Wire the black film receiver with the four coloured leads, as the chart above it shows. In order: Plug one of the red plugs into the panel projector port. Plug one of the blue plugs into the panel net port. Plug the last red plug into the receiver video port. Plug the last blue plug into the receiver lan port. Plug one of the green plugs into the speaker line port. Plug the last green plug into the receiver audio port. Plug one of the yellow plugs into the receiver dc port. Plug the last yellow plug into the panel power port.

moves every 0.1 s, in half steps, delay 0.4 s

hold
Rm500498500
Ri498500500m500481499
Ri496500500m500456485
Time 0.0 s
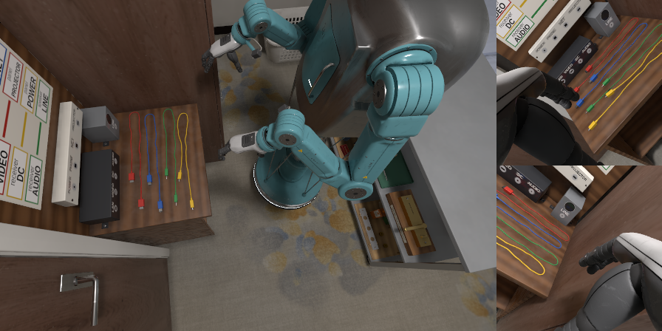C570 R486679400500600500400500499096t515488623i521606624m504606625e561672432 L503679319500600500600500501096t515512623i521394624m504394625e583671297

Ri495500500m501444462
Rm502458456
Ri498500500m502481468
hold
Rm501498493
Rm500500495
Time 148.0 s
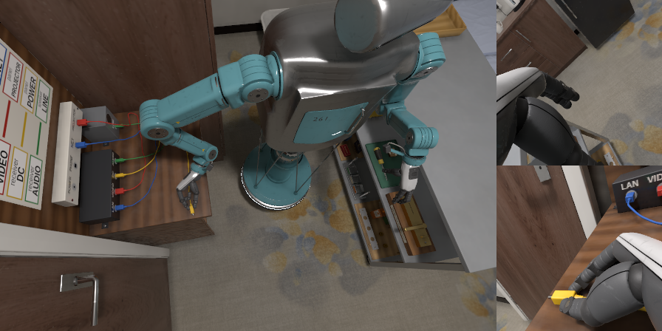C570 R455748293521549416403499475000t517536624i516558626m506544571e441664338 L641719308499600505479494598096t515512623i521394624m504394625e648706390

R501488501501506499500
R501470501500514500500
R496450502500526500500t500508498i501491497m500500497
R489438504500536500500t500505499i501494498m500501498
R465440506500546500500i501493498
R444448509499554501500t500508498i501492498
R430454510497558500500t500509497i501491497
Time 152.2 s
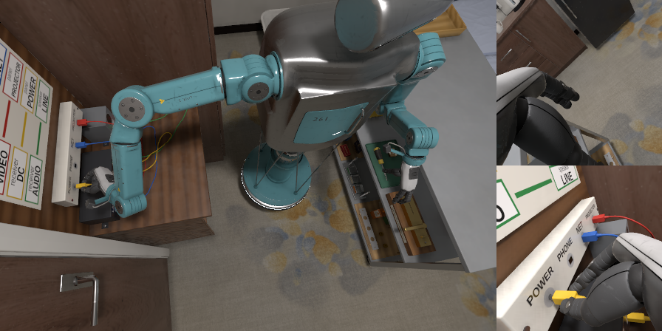C570 R376705301415551487485500599001t516535625i516559626m507544566e437637333 L642719308499600506479494598096t515512623i521394624m504394625e648706390

R494500500494504500500t505535482i508464480
R493500499493504499500t505536481m500500499
R490500496493504499500
R488500495493504499500t505535482
R486500495
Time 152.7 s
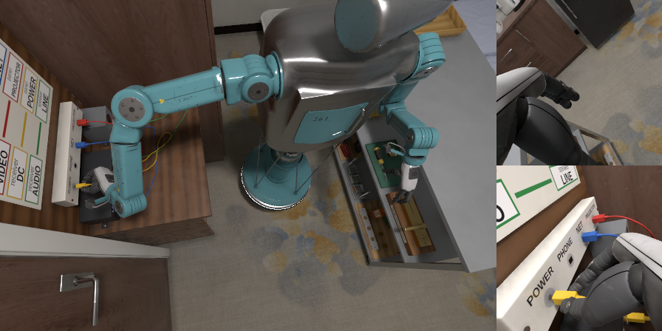C570 R376705301415550487486502599000t516536624i516557625m506544564e437637333 L642719308499600505479494598096t515512623i521394624m504394625e648706390

R481498494497502500500
R480498493
R478498491
R480500490
R482498490
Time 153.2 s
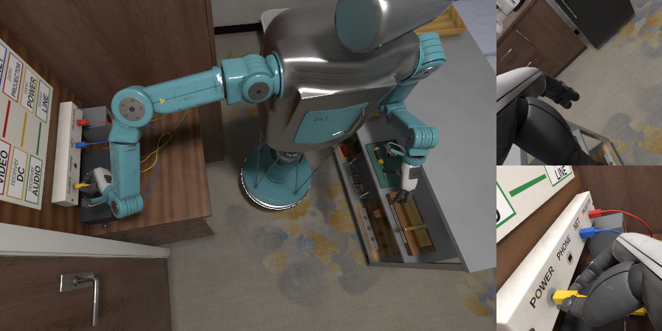C570 R375705300415551487489506599000t515537624i516558626m507545563e437638332 L642719308499600505479494598096t515512623i521394624m504394625e648706390

R482498490
hold
R485500492
R491502498503494503500t506532483i508462479
R497502503507492504500
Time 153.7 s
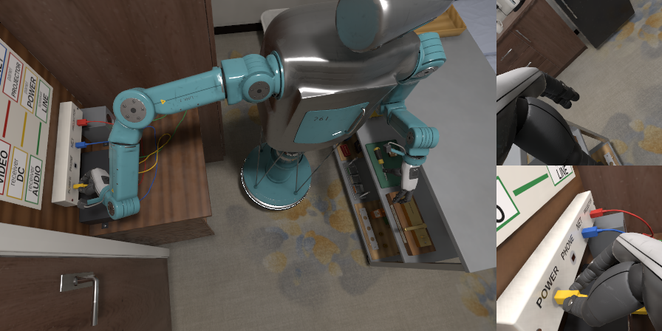C570 R374705300415551488490507599000t514539623i515560626m507545563e437639332 L642719308498600505480494598096t515512623i521394624m504394625e648706390

R497502503
hold
hold
Rt503526488i506471486
Rt501509497i502490497
